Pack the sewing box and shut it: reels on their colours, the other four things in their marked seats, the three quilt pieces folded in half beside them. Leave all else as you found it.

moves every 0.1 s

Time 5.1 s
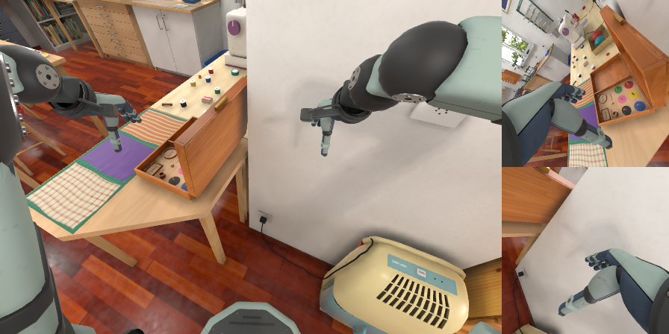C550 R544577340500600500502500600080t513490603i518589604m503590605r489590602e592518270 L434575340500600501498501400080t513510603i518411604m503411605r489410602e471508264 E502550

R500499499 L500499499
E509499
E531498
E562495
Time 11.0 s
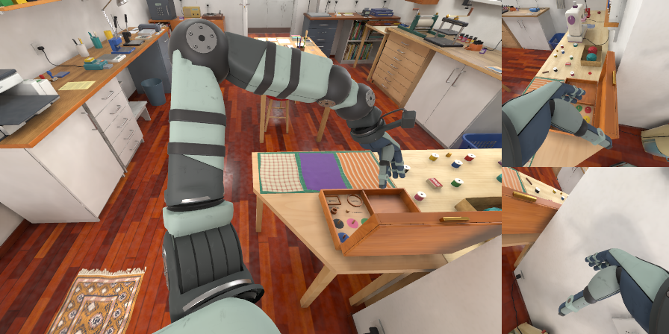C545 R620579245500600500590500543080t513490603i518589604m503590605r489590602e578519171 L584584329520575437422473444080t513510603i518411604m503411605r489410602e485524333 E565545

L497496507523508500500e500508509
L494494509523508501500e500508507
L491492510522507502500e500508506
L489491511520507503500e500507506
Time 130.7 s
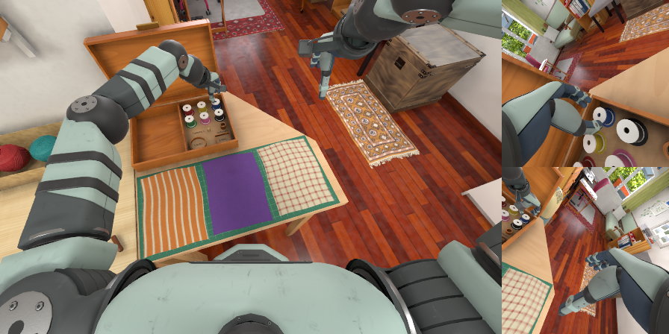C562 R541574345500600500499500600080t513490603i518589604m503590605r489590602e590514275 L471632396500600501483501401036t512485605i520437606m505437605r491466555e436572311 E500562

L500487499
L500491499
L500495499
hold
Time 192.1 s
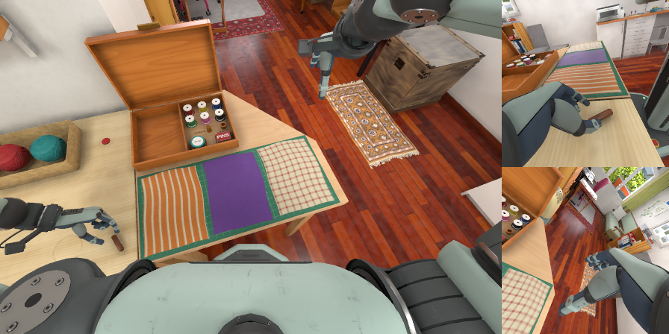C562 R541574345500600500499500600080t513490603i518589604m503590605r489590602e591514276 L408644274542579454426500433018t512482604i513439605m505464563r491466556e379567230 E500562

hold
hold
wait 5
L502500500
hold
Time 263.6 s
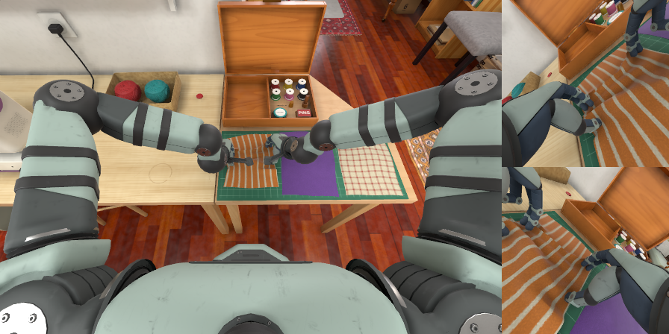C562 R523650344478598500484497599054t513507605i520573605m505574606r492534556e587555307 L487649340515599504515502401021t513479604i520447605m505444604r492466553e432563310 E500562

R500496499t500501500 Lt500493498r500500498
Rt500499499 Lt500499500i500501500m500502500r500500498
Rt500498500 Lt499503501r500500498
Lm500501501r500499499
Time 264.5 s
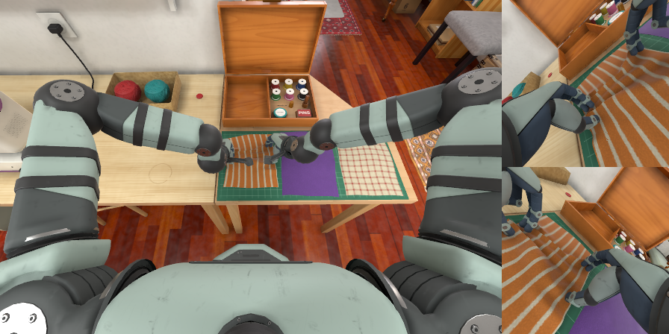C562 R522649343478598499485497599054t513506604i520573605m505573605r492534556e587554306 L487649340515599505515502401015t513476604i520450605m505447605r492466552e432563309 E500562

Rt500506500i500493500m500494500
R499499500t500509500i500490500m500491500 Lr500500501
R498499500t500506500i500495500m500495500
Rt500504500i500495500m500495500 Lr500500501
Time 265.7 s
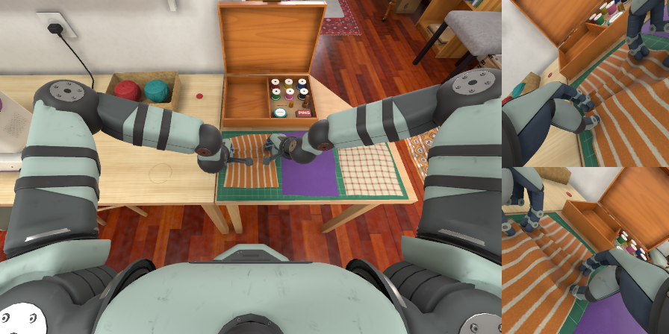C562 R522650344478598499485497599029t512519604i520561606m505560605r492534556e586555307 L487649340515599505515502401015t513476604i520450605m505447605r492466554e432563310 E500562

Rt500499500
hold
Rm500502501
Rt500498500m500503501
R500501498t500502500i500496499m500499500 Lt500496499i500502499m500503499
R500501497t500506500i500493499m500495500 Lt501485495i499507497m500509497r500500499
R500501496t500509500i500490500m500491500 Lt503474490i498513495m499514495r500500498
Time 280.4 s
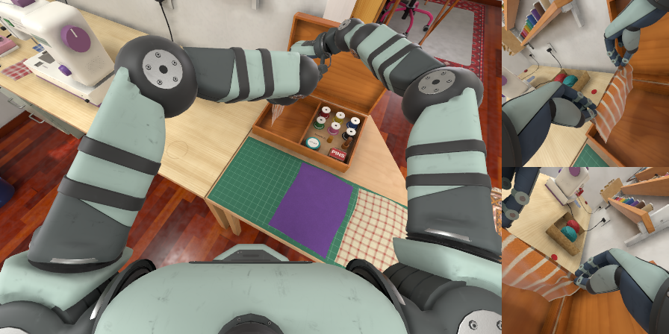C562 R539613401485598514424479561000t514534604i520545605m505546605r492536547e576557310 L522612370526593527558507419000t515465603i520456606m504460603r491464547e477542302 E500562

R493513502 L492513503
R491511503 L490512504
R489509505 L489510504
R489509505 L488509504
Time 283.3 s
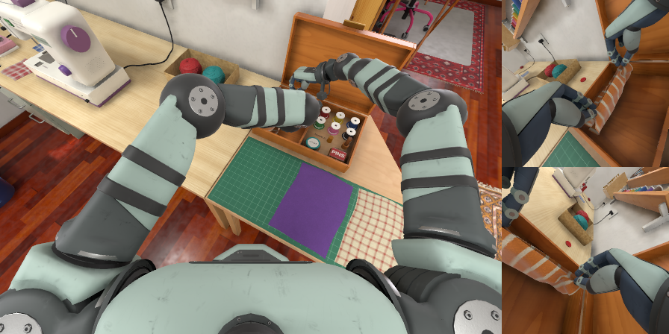C562 R545632398485598514424479561000t514534604i520545605m505546605r492536547e580567310 L528631367526592527559507419000t515465603i520456606m504460603r491464547e484555303 E500562

R512511492 L512511492e507520500
R512512492 L511512492e507522500
R511512492 L511512492e505524500
R512512492 L511512491e503527500
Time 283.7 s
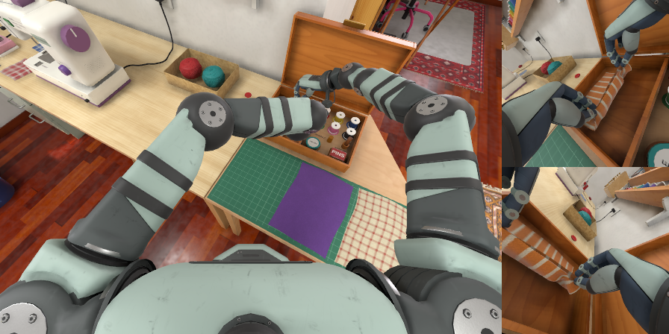C562 R550638395485598514424479561000t514534604i520545605m505546605r492536547e584569309 L534637365526593527559507419000t515465603i520456606m504460603r491464547e486564304 E500562

R511511493 L511511492e503529499
R510510493 L510511493e503529499
R508508494 L507509494e501525499
R506506495 L505507494e500519500
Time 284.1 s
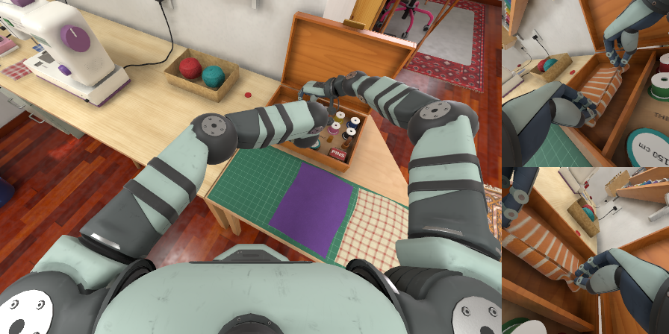C562 R554642393485598514424479561000t514534604i520545605m505546605r492536547e587571307 L538641362526593527559507419000t515465603i520456606m504460603r491464547e487575303 E500562

R504503496 L503504496e500513500
R502501497 L501502497
R501500498
hold
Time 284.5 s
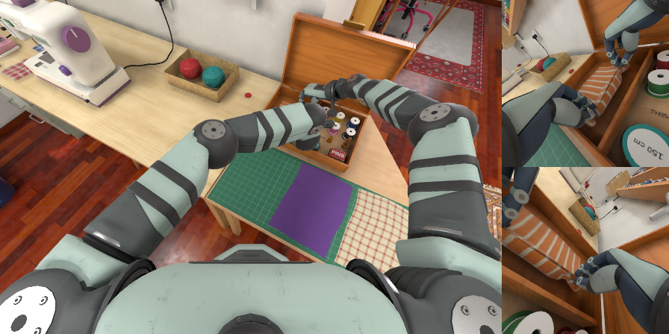C562 R555644393485598514424479561000t514534604i520545605m505546605r492536547e588572307 L539643362526593527559507419000t515465603i520456606m504460603r491464547e487578303 E500562

hold
hold
R501498497 L500499497
R503498497 L502499496e500507500
R504498497 L504498496e500511499
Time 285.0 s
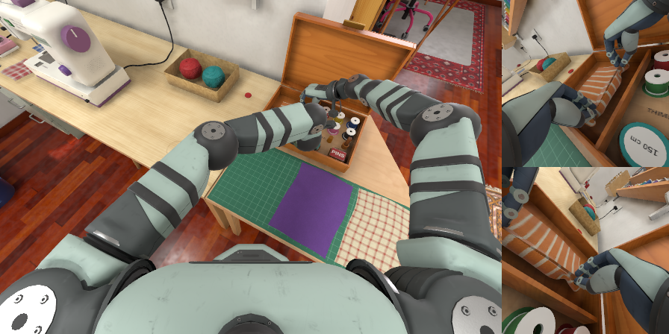C562 R556644392485598514424479561000t514534604i520545605m505546605r492536547e589571307 L540643361526593527559507419000t515465603i520456606m504460603r491464547e487579303 E500562

R504498497 L502499497e500509499
R502498497
hold
L499499498
hold
Lt500487494
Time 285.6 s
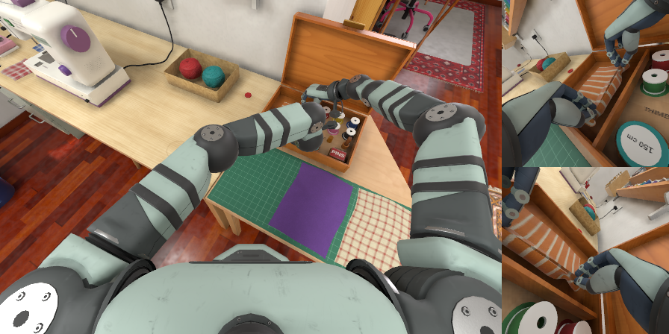C562 R557644392485598514424479561000t514534604i520545605m505546605r492536547e589571306 L540643361526593527559507419000t515465603i520456606m504460603r491464547e487581303 E500562

Rt500510496i499497499m500497498r500500502 Lt499493497i499506498m501499500r501501501
R499498499t499497499i499505500m500505499r500499504 Lt498504500i500496500m501490502r501501504
Rt499489500i500511500m500510500r500499506 Lt498512501i500488500m501484502r501502508
Rt499487500i500511500m500510500r500500505 L498498499t497514501i500486500m501484502
Rt500490501m500507501r500499505 Lt499510501i500491499m500491501r500501504
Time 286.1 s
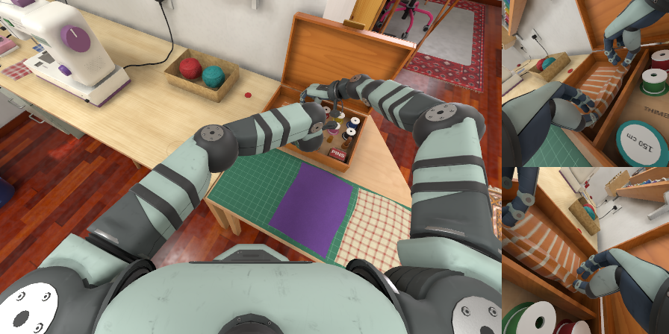C562 R557643392485598515424479561015t513526604i520554605m505554605r492535552e589571306 L540643361526593527558507419015t513474604i520446606m505446605r492466554e487581303 E500562

Lm500497500
Lt500501500
hold
R498499499 L498499499
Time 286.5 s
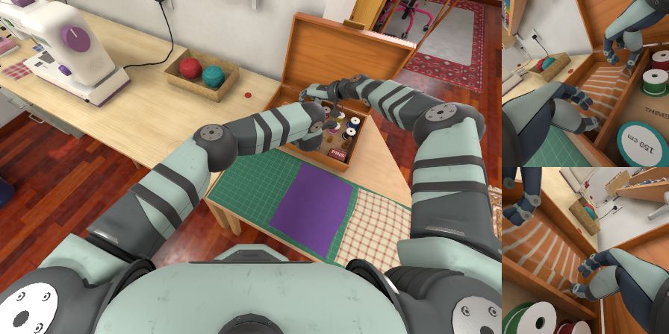C562 R557643392485598514424479561023t513521604i520557605m505557605r492534556e589571306 L540642361526593527558507419023t513478604i520443605m505443605r492466555e487581303 E500562

R497499500t500501500 L497499500
R496499500 L496499500i500501500
R496499500 L496499500
R497498499 L497499500
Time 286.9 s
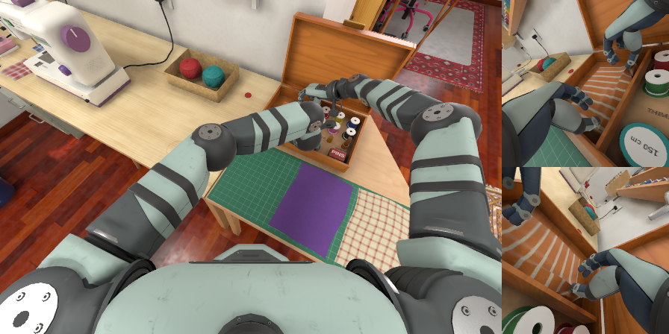C562 R556643392485598514424479561022t513522605i520557605m505557605r492534556e588571307 L539642361526593527559507419022t513478604i520444605m505443605r492466555e486581303 E500562

R498498499
L498498499
hold
hold
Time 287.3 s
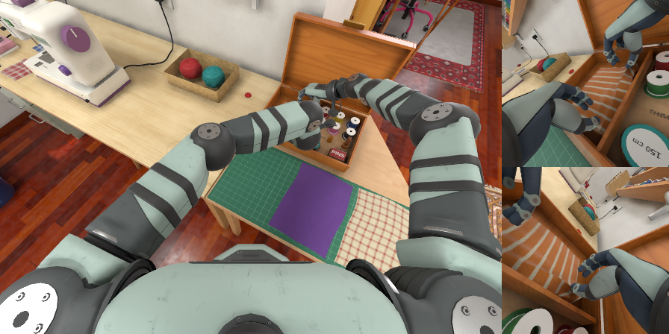C562 R556643393485598514424479561022t513522605i520557605m505557605r492534556e588571307 L539642362526593527559507419022t513478604i520444605m505443605r492466555e486581303 E500562

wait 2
R499498498
R498498497 L498499498
L497499498
hold
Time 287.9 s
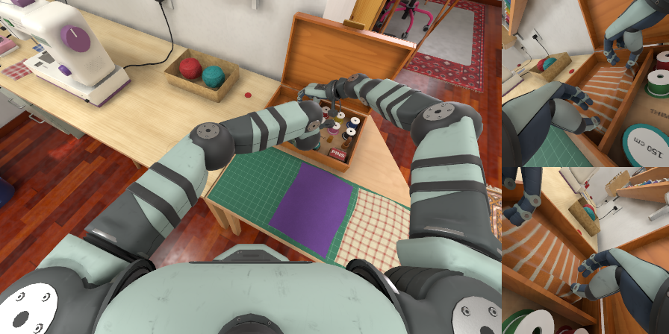C562 R556643392485598514424479561022t513522605i520557605m505557605r492534556e589571307 L538642362526593527559507419022t513478604i520444605m505443605r492466555e485581304 E500562

hold
hold
R498496499 L499496499
R498492499 L498493499
R496487500 L497488500
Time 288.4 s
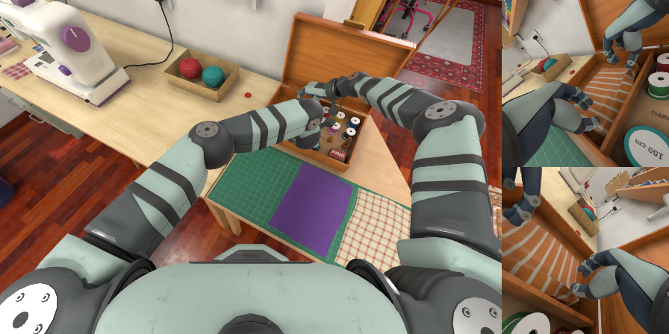C562 R555641392485598514424479561022t513522605i520557605m505557605r492534556e589570307 L538640362526593527559507419022t513478604i520444605m505443605r492466555e485580304 E500562

R495484500 L495484501
R493480501 L493480502
R492477502e498492500 L491478503
R491477503 L490477503
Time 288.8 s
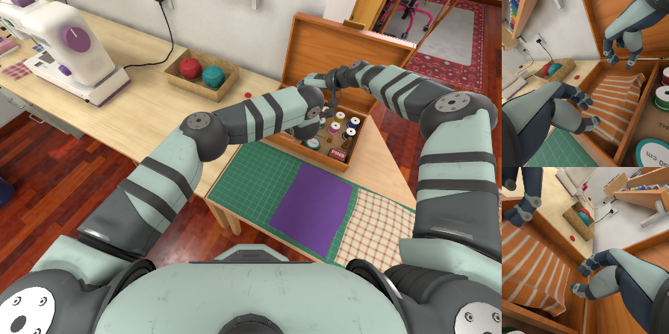C562 R552633394485598515424479561022t513522605i520557605m505557605r492534556e588565307 L535632363526593527559507419022t513478604i520444605m505443605r492466555e483576305 E500562

R492479503 L491479503
R493483502 L493483502e497485501
R495487501 L494489501e499485502
R497493499 L496494500
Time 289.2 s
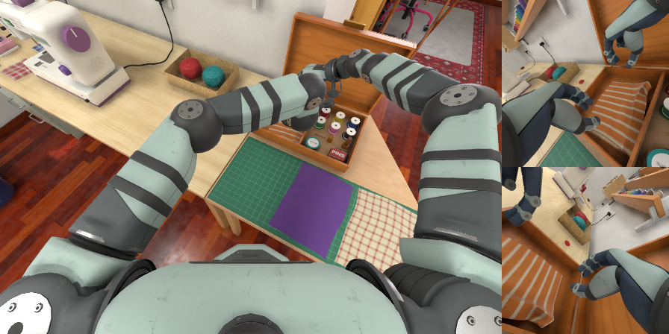C562 R550627395485598514424479561022t513522605i520557605m505557605r492534556e587562307 L533626364526593527559507419022t513478604i520444605m505443605r492466555e481570307 E500562

hold
hold
hold
R498499495500502500500t500496500i500503500m500504500 L496499496500502500500t500504500i500495500m500496500e496494502
R496499490499505501500t500495500i500505500m500505500 L491499493500503501500t500505500m500495500e491489503
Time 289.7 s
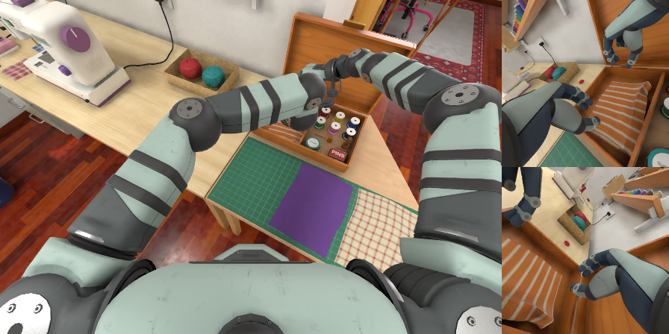C562 R550626394485598515425479562023t513522605i520558605m505558605r492534556e588561306 L532626364526593527558507419024t513479604i520443605m505442605r492466555e480568307 E500562

R494499484498507501500 L484499490500504501500e482489506
R492499480497508501500 L480500488499506502500e475490507
R491501477497510501500 L477500487498508502500e472489508
R489501475497511502500 L476500485498508503500e472489506
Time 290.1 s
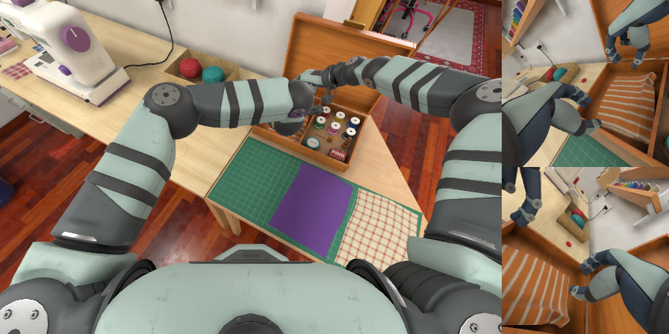C562 R547627387485598513433481572031t513518604i520562605m505562605r492534556e594556303 L525626360526594523550507414032t513483604i520439605m505438605r492466555e470563310 E500562

R489500473496512502500 L475500485498508503500e472486504
R490499473496512502500 L476500486498508503500e472484502
R489499473497511502500 L476500486498509503500e473485501
R488500472497511502500 L476501486498509503500e474484499
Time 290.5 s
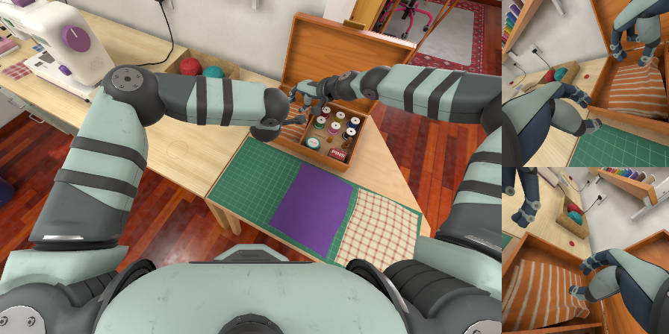C562 R543627376484598510448482583032t513517604i520562605m505562605r492534556e599552298 L515626354525595518538507408032t513483604i520439605m505438605r492466555e458557311 E500562

R488501472496512501500 L477500487498508502500e476482497
R488501472496512501500 L478500488498508502500e477483496
R487500472496511502500 L478500488499508503500e477485496
R487501471496511502500 L478500488499509503500e475490496
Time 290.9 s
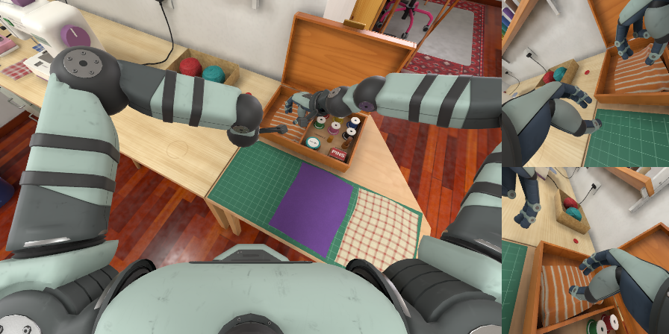C562 R538628364483598508464486592032t513517604i520562605m505562605r492534556e601549296 L506627348523596513526507404032t513483604i520439605m505438605r492466555e448549309 E500562

R487500472496512501500 L479500488498509502500
R486500472497512501500 L480500488498508502500
R485501471497511502500 L480500488498508503500
R485501470496511502500 L481500489499508503500
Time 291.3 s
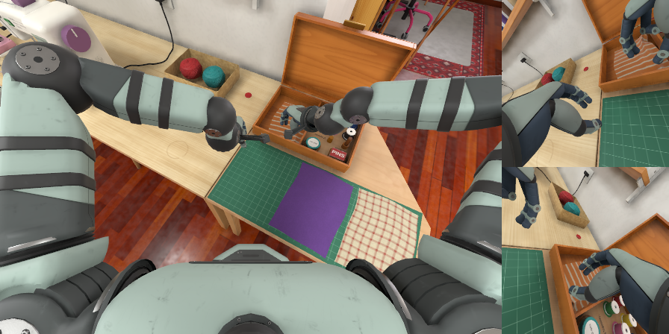C562 R532628352481598506481490598032t513517604i520562605m505562605r492534556e599546297 L497627343520598508514505401032t513483604i520439605m505438605r492466555e437547307 E500562

R485500471496511501500 L482500489499508502500
R486500473497511501500 L483500490498508502500
R487501477497510501500e479493509 L485500491498507502500
R489500480497508501500 L489500492499506502500
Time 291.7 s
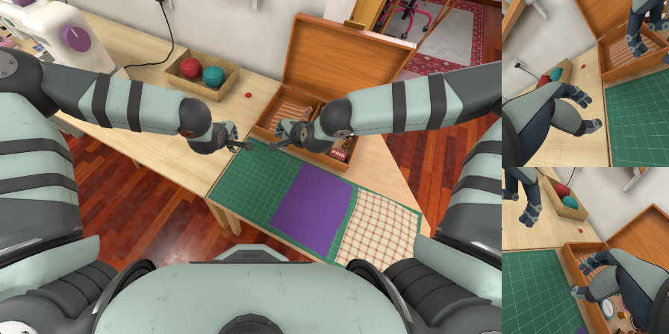C562 R527628341480598505496495600032t513517604i520562605m505562605r492534556e590541300 L490627339518598503502503400032t513483604i520439605m505438605r492466555e427547304 E500562

R492501484498506501500 L492500494499504501500
R494500489499505501500 L495499496500503501500
L497499497
hold
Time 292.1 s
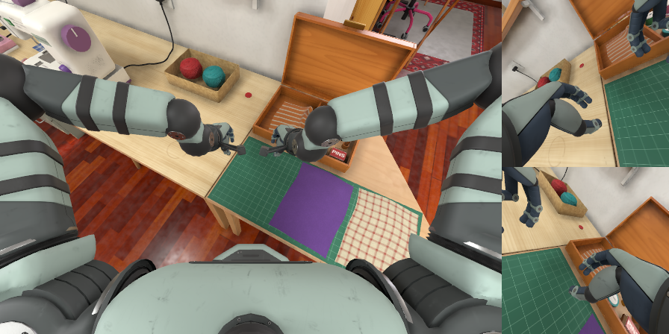C562 R524629336479598504504497600032t513517604i520562605m505562605r492534556e584539302 L488628338516599502497503400032t513483604i520439605m505438605r492466555e423547303 E500562

hold
hold
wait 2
L501500499
hold
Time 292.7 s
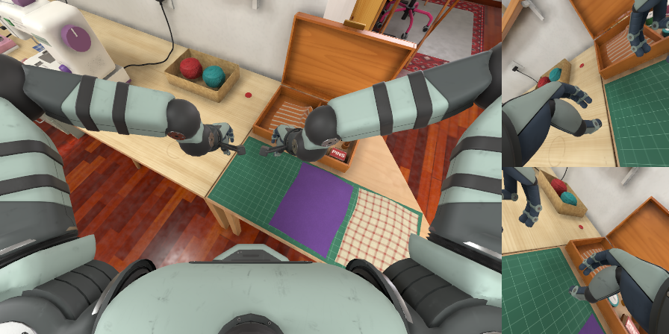C562 R524629336479598504504497600032t513517604i520562605m505562605r492534556e584539302 L488628338516599502497503400032t513483604i520439605m505438605r492466555e423547303 E500562

R500500499
hold
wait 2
B499500496
B495500486
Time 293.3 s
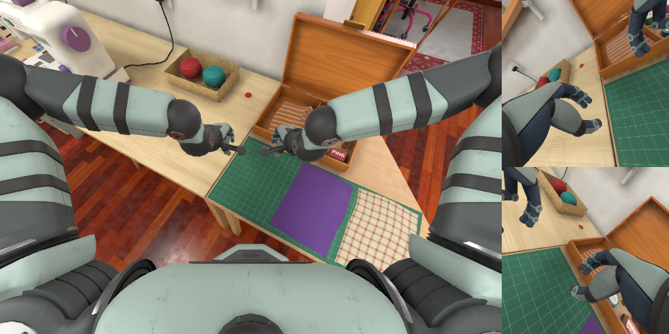C562 R524629336479598504504497600032t513517604i520562605m505562605r492534556e584539302 L488628338516599502497503400032t513483604i520439605m505438605r492466555e423547303 E500562

L501499499 B490501472
L501498498500500500500 B486502458
B482502446
B478502437
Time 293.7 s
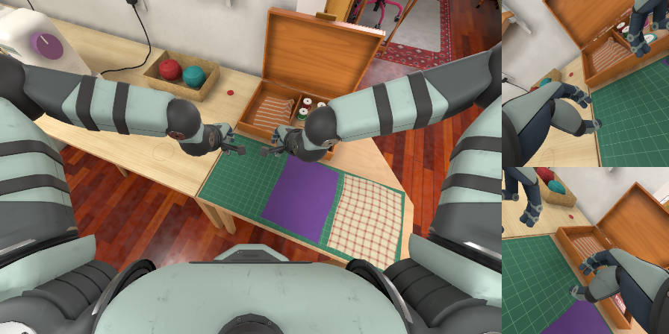C562 R524629336479598504503497600032t513517604i520562605m505562605r492534556e584539301 L488628337516599502497502400032t513483604i520439605m505438605r492466555e423547302 E500562

B476502431
B476503428
B476503428
B477503432
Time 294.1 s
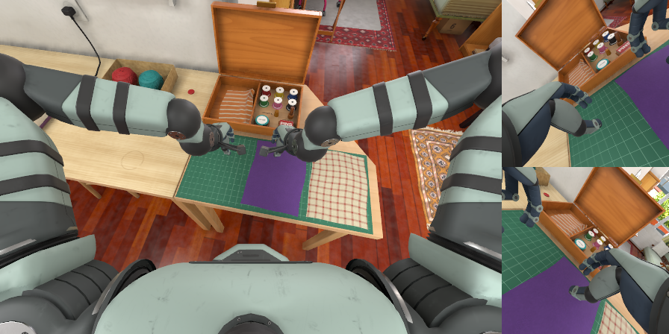C562 R524629336479598504504497600032t513517604i520562605m505562605r492534556e583539302 L488628338516599502497502400032t513483604i520439605m505438605r492466555e423547303 E500562

B479502439
B482502449
B487501461
B492501475
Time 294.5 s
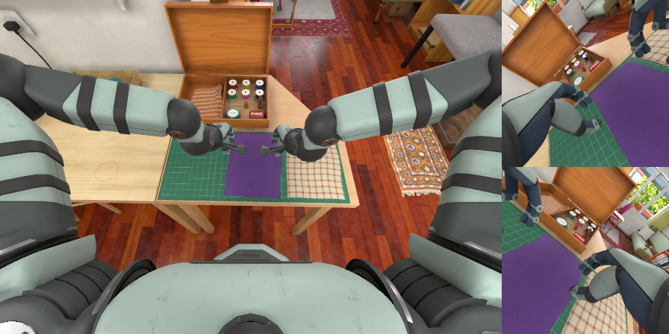C562 R524629336479598504504497600032t513517604i520562605m505562605r492534556e583539303 L488627338516599502497502400032t513483604i520439605m505438605r492466555e423547303 E500562

B497500489
hold
hold
hold
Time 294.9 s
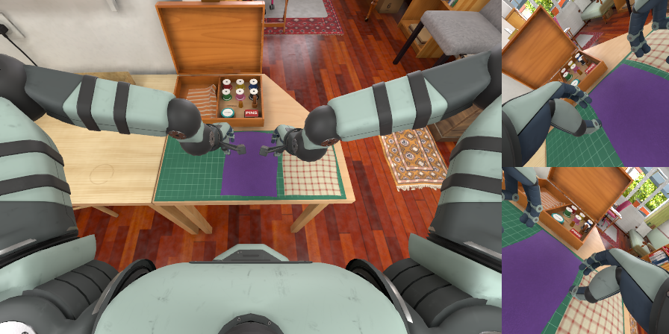C562 R524629336479598504504497600032t513517604i520562605m505562605r492534556e584539302 L488628338516599502497502400032t513483604i520439605m505438605r492466555e423547302 E500562

hold
R500504498 L500504498
R500510499 L500511499
R499517500 L500517499
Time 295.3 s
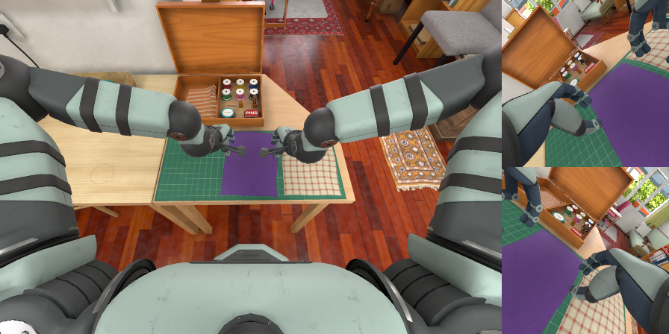C562 R524631336479598504504497600032t513517604i520562605m505562605r492534556e583541303 L488630338516599502497502400032t513483604i520439605m505438605r492466555e423548304 E500562

R499522499 L499522499
R499524498 L499524499
R499524499 L499525498
R499522499500499500500 L499523498
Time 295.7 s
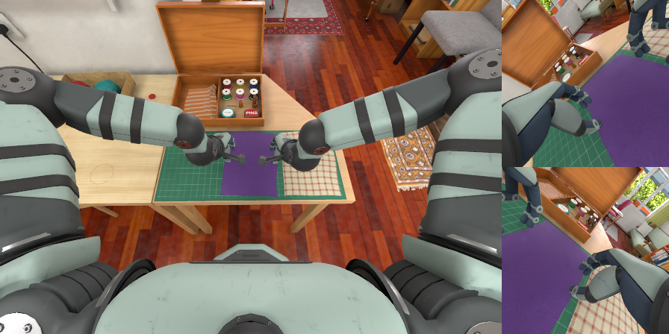C562 R523641336480598504503497600032t513517604i520562605m505562605r492534556e581548306 L487640338516599502497502400032t513483604i520439605m505438605r492466555e424555305 E500562

R499519498 L499519498
R499514499 L500514499
R500510499 L500510499
R500505499
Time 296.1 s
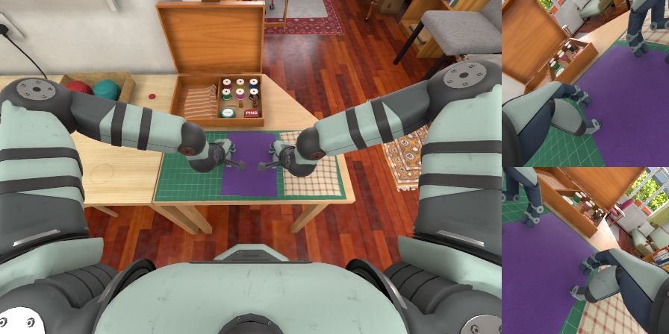C562 R523648336480598503503497600032t513517604i520562605m505562605r492534556e581553308 L487647337516599502497502400032t513483604i520439605m505438605r492466555e424560306 E500562

hold
L500499499
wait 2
R500501499 L500501499
R500502499 L500503499
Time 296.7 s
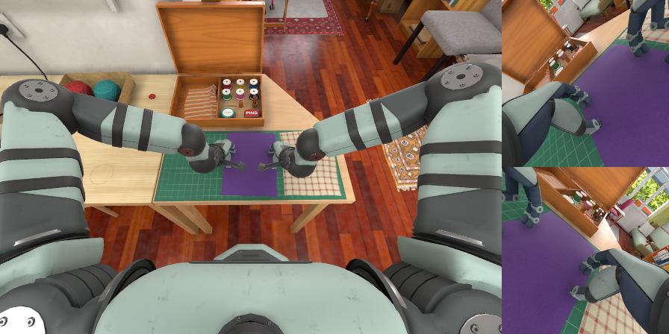C562 R523649336480598503503497600032t513517604i520562605m505562605r492534556e581554308 L487648337516599502497502400032t513483604i520439605m505438605r492466555e424560307 E500562

R500503499 L500503499e500505501
R499502499 L501502499e499507501
R499502499 L500502499e498505500
L500502499
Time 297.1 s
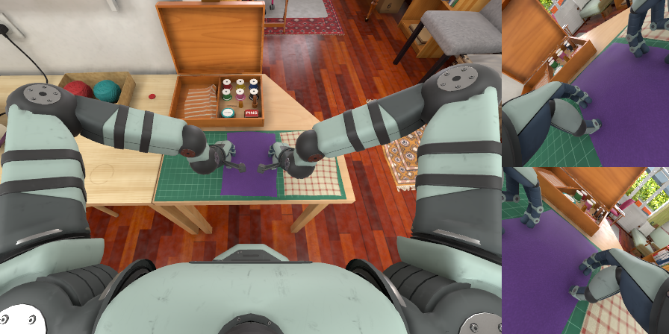C562 R523650336480598504503497600031t513517604i520562605m505562605r492534556e580555309 L487649338516599502497503400032t513483604i520439605m505438605r492466555e424562307 E500562

R500501499
Lm500500501
hold
Rt500499500
Rt500502500i500499500m500499500 Lt500498500i500501500m500501500
R500501497t500506500i500496500m500495500 L500502497t500495500i500504500m500504500
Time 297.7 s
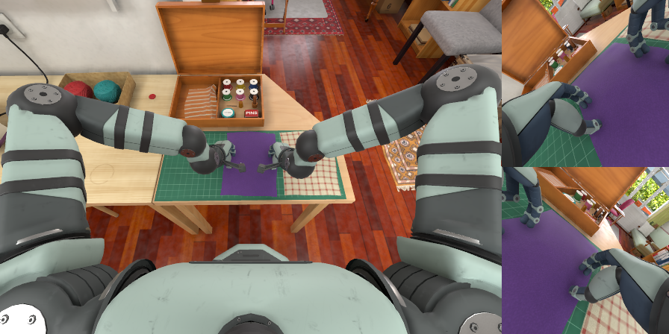C562 R523650336479598504503497600031t513518604i520561605m505561605r492534556e580555309 L487649338516599502497503400031t513483604i520439605m505439605r492466555e424562307 E500562

R500501496t500509500i500492500m500492500 L500502496t500491500i500508500m500508500
R500501495t500512500i500490500m500488500 L500502495t500488500i500510500m500511500
R500502494t500503500i500494500m500495500 L500502494t500493500i500506500m500501500
R500502494t501513496i499494498m499492497r500500499e503505500 L500502493t501488496i499505498m499508497r500500499
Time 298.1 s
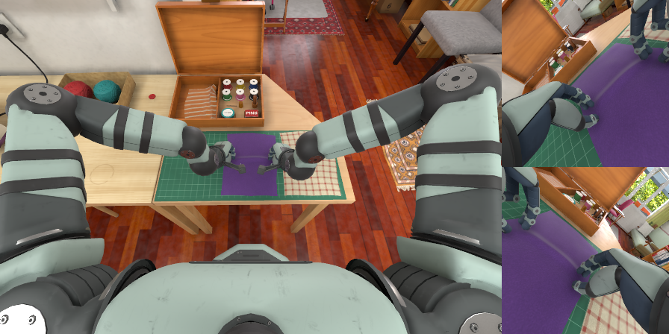C562 R523650335479598504503496600015t513527605i520552605m506557606r492534556e580555309 L487649337516599503497503400015t513473604i520449605m506441606r492466555e424562307 E500562

R500502493t503525489i498489496m499485494r500500497 L499502493t503476490i498511496m499515494r500500498
R500502494t504531484i498485494m499481492 L499502494t504470484i497515494m499520492r500500497
R500500496t503521488m499488495 L500500495t503479489i498511496m499513495
R500499496i498488495m500493497r500500498 L500499496t499514506i501495502m500493504r500500502
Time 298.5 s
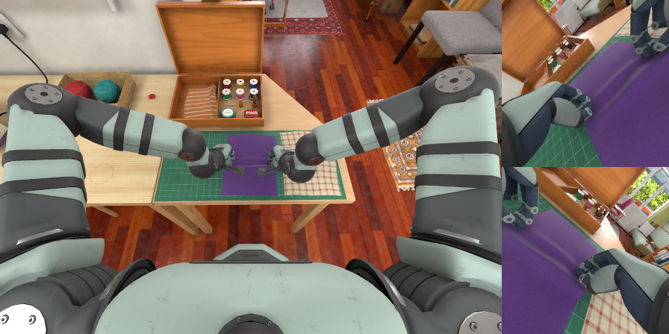C562 R523650333480598503503497600000t514545598i521547603m504543600r492534553e581556309 L487650335516599502497502400000t514457598i519453604m504456600r492466552e424562307 E500562

R500499496t498486506i499503502m501505504r500500503 L500499496t499513506i501499502m501495505
Rt499490505i499502501r500500503 Lt500505503i500501500m501497503
Rt500504499i498495498m500499500r500500501 Lt502485493i499509496m500506498r500500498
Rt499492503i500499500m500504502r500500501 Lt499503501i501500500m500499502r500500501
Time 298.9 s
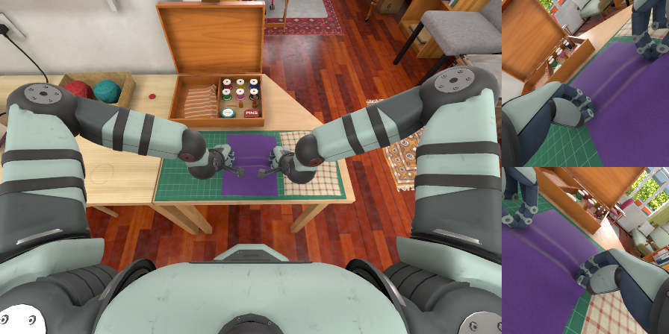C562 R523650333480598503503497600000t514539602i519547604m505545603r492534554e580556309 L487649334516599502497502400000t514461601i519454604m505455603r492466554e424562307 E500562

Rm500504503 L500499499t500499500i500501500m500500501r499500500
Ri501501501m500505503 L500499499t501491497i499505499m500503499r500499498
Rt499496501m500505503 Lt500506502i500499501m501496502r500500501
Rt499497501m500506503
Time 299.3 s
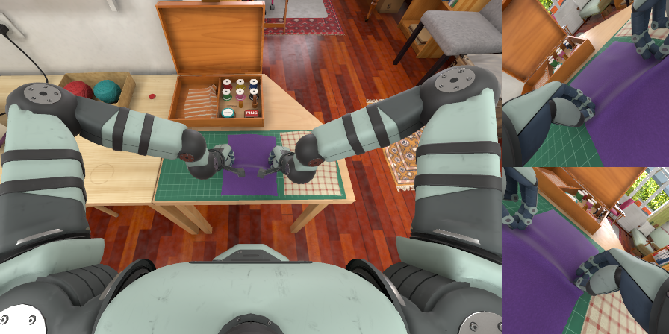C562 R523650333479598503503497600001t513533604i520548605m505546604r492534555e580555309 L487649334516599502497502400000t513464603i520454605m505455604r492466554e424562307 E500562

R500500499t499496501
R500498499m500507503 L500497499m500495503
R500496499m501507503 L500495499
R500493499t500496501 L500493500
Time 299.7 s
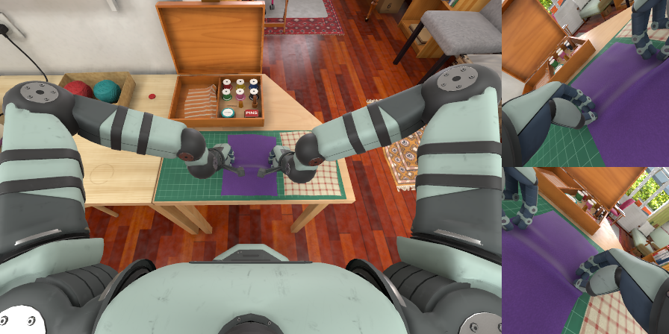C562 R523649332480598503503497600007t512530605i520548605m505552607r492534555e580555309 L487648334516599502497502400005t513470605i520452605m505450606r492466556e424561306 E500562

R500491500t500498500m501500500 L500491500m500500499
R500492500t500501500m500496499 L500492500m500502499
R500495500m499496498 L501495500
R500497500 L501497500
